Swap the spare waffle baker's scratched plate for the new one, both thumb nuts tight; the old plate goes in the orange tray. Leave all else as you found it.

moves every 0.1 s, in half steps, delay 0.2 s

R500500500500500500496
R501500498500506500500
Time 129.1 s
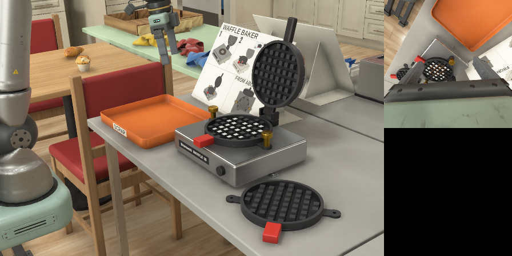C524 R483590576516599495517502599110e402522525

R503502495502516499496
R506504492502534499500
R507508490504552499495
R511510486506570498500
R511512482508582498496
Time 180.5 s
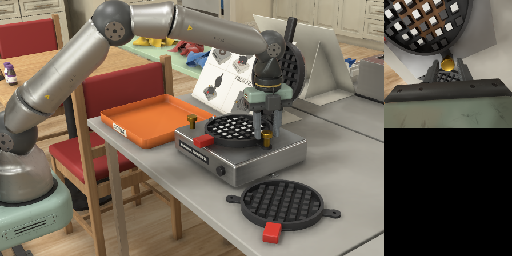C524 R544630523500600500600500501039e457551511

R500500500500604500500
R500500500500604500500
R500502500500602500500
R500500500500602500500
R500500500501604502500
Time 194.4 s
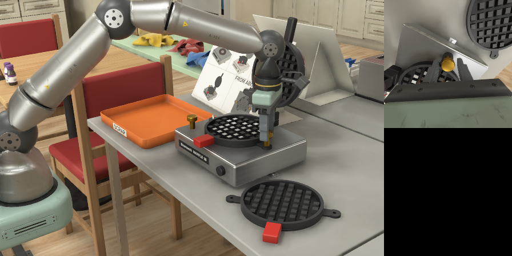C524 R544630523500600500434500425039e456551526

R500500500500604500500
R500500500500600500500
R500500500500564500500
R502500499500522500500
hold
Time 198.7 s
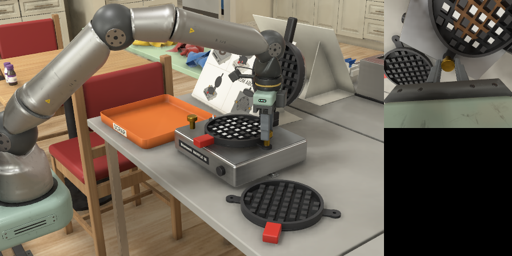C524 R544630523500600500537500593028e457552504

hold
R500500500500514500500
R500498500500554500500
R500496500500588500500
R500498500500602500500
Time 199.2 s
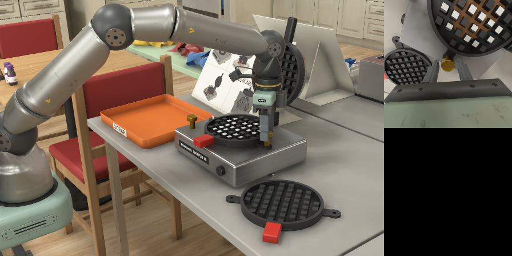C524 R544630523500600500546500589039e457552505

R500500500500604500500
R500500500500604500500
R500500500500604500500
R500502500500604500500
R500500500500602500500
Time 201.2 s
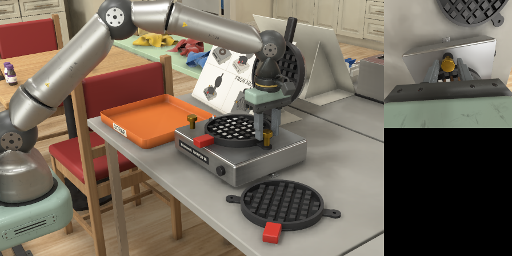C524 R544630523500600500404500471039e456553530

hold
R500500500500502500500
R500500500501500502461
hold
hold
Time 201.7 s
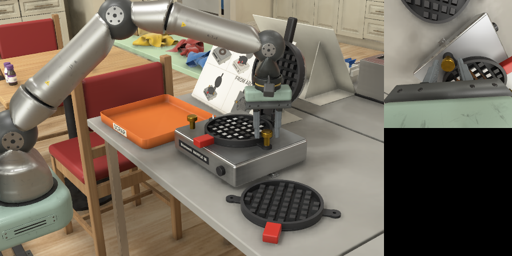C524 R544630523500600500400500504039e456553532

hold
R500500500500486500500
R500500500500448500500
R500500500500412500500
R500500500500398500500
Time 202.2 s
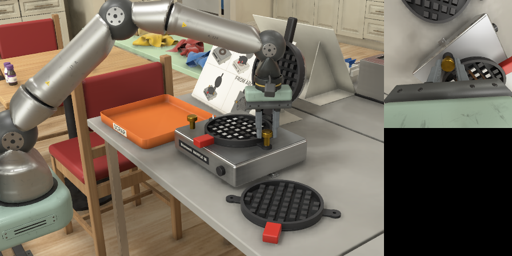C524 R544630523500600500400500494028e456553531

R500500500500396500500
R500500500500396500500
R500498500500396500500
R500498500500396500500
R500498500500396500500
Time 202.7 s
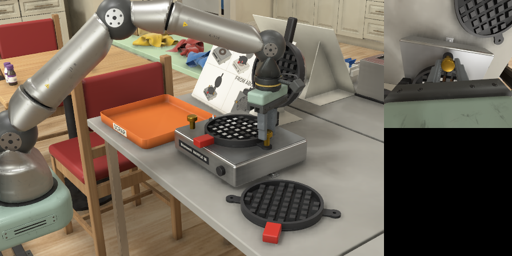C524 R544630523500600500448500414028e456551525

R500498500500398500500
R500498500500396500500
R500498500500396500500
R500498500500396500500
R500498500500396500500
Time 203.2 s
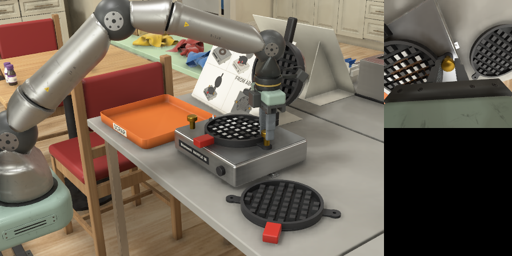C524 R544630523500600500544500410028e456550518

R500498500500396500500
R500496500500396500500
R500496500501396502500
R500496500501396502500
R500496500500398500500
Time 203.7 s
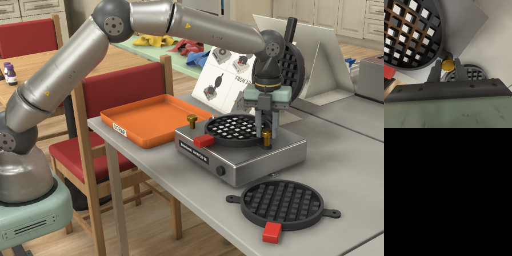C524 R544630523500600500599500487028e456551512

R500496500500398500500
R500496500501396502500
R500496500501396502500
R500496500500410500500
R500496500500448500500
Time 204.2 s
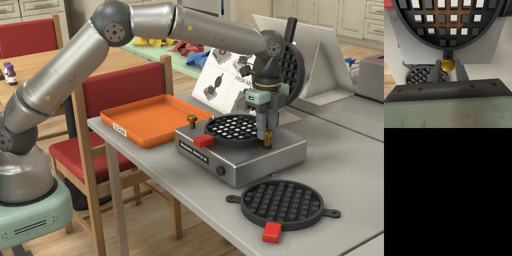C524 R544630523500600500565500576028e457552506

hold
hold
R500500500500500500500
hold
hold
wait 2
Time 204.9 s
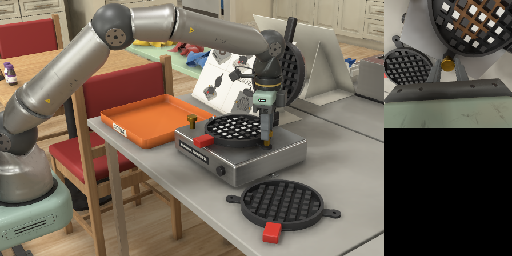C524 R544630523500600500537500593028e457552504

R500500500500500500511
hold
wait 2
R500500500500524500500
R500498500500566500500
R500496500500594500500
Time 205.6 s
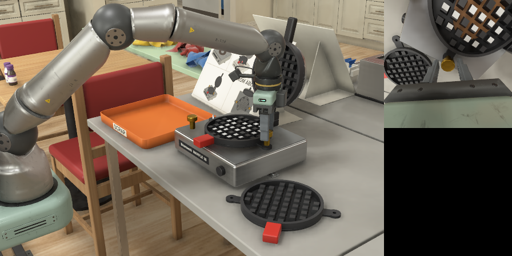C524 R544630523500600500539500592039e457552505

R500498500500602500500
R500500500500604500500
R500500500500604500500
R500500500500604500500
R500500500500604500500
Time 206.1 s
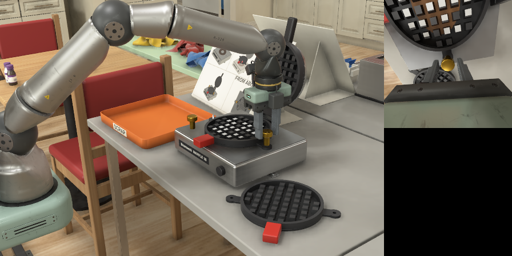C524 R544629523500600500599500517039e456551511

R500500500500604500500
R500500500500604500500
R500502500500604500500
R500502500500604500500
R500500500500604500500
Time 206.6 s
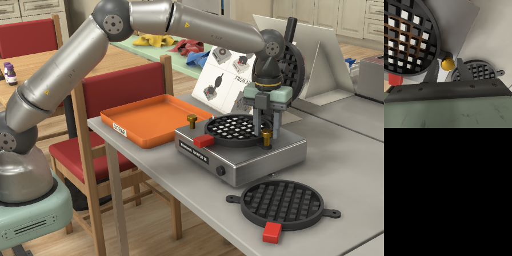C524 R544629523500600500575500433039e456550517

R500500500501602502500
R500500500501602502500
R500502500500604500500
R500500500500604500500
R500500500500604500500
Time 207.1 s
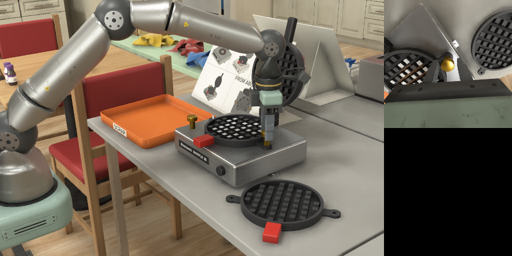C524 R544629523500600500486500401039e456551523

R500500500498604501500
R500502500498604501500
R500502500500602500500
R500500500500602500500
R500500500500580500461
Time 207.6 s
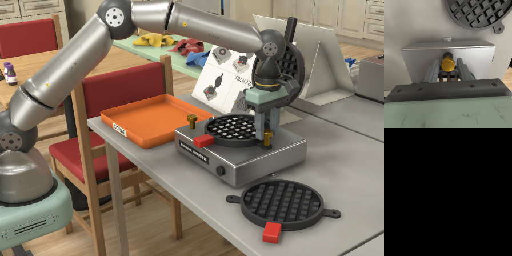C524 R544630523500600500405500467039e456552530

R501500502499538498500
R500500500499510498500
hold
R500500500500476500500
R500500500500432500500
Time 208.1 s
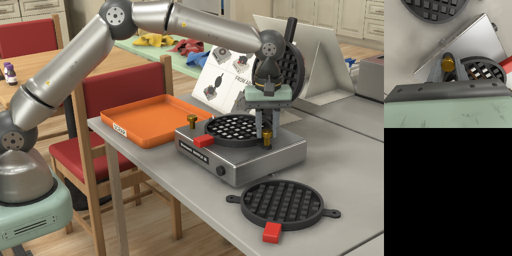C524 R544630523500600500400500504028e456553532

R500500500500404500500
R500500500502398499500
R500498500502396499500
R500498500500396500500
R500498500500396500500
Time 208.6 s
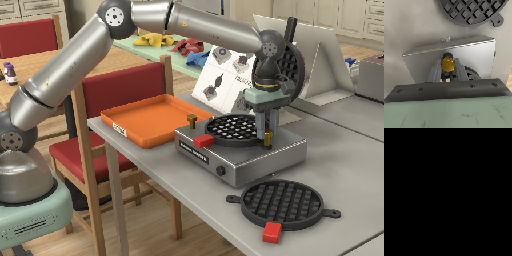C524 R544630523500600500423500436028e456551527

R500498500500396500500
R500498500500396500500
R500498500501396502500
R500496500501396502500
R500496500500396500500
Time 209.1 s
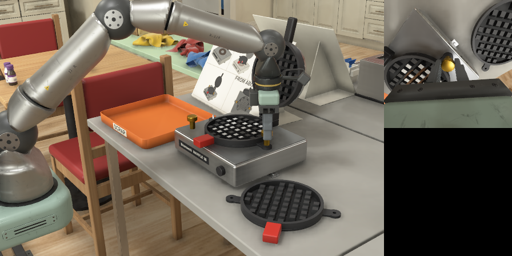C524 R544630523500600500511500401028e456551521

R500496500502396499500
R500496500502396499500
R500496500500398500500
R500494500500396500500
R500494500500396500500
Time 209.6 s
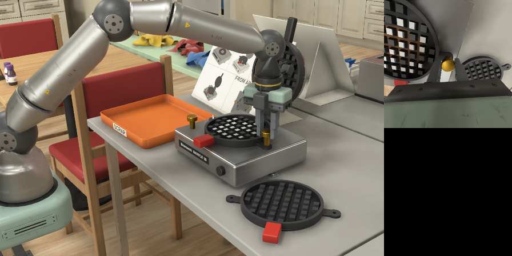C524 R544630523500600500589500455028e456550514

R500494500500396500500
R500494500501396502500
R500496500501396502500
R500502500500396500500
R500500500500396500500
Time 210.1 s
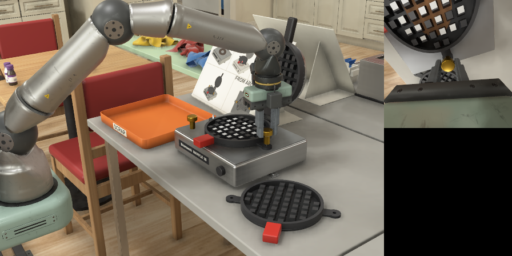C524 R544629523500600500587500550028e457551508

R500500500500420500500
R500500500500462500500
hold
hold
R500496500
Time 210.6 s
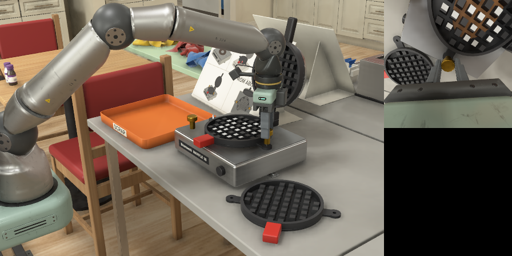C524 R544629523500600500537500593028e457552505

R500490500
R500484500
R500480500500502500500
R496478499500508500500
R493480496500518500500
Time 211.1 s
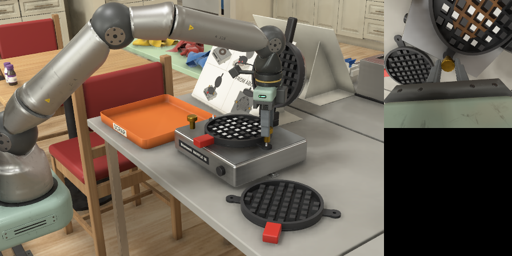C524 R544626523500600500538500593028e457551505

R485486492500532500500
R481494491500546500500
R476498488500556500500
R476502488500560500500
R473504487500562500500
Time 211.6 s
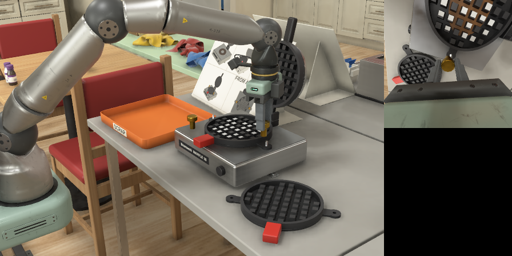C524 R541623521500600500563500578028e452547506

R473506487500564500500
R473506487500564500500
R473504487501564502500
R473504485501564502500
R473506485500562500500
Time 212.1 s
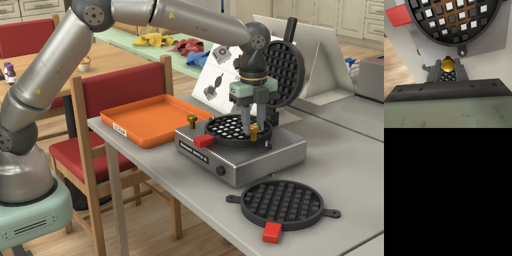C524 R533624517500600500598500522028e446541508

R476508490500556500500
R481512491500546500500
R488520493500532500500
R492524494500520500500
R496522499
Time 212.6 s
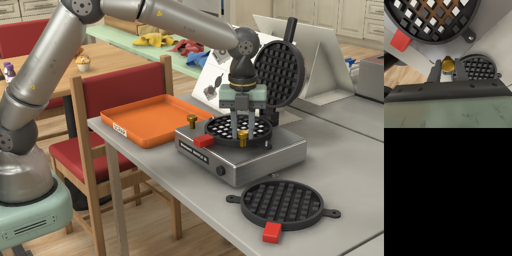C524 R527627515500600500597500477028e442538509

R498518501
R500512500
hold
R500500500
hold
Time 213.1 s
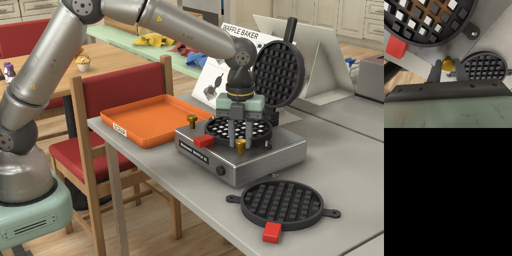C524 R526632514500600500596500471028e443539510

hold
R500500500500500500518
hold
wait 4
R500494500
R500486500
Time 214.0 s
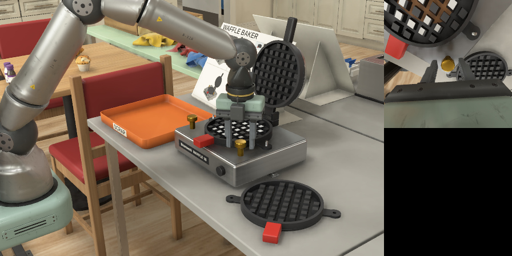C524 R526632514500600500596500471046e443539510

R500476500
R499468502500502500500
R490464509500510500500
R480466518500520500500
R467474530500532500500
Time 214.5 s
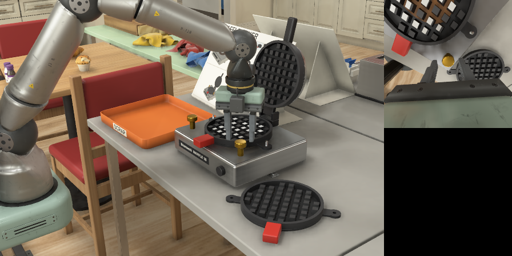C524 R525624516500600500594500466046e440537510

R457484539500542500500
R448490550500550500500
R445494554501554502500
R449496548501550502500
R457498539500542500500
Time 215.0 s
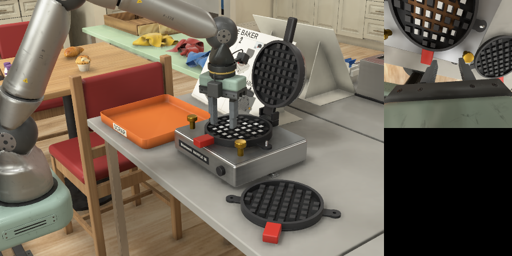C524 R513621527500600500574500433046e429530516

R469498528500530500500
R480498518501520502500
R492498509
R497500505500502500500
hold
